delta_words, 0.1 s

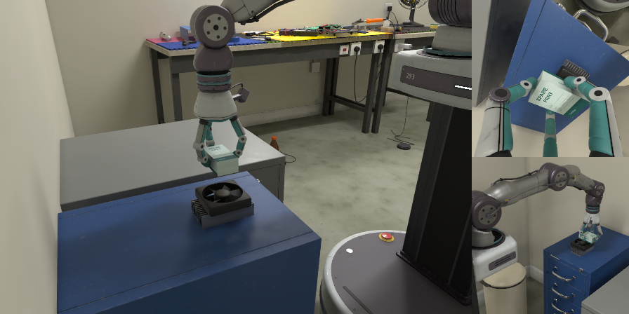R -40 268 605, 0 100 0, 41 0 -91, 43, tips 0 -27 123, 25 14 123, -25 14 123. Camera 983, -1 41 91, 100 2 0

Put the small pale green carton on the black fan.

R right 3 down 6 near 31 close 15t500507498i490494497m510494497
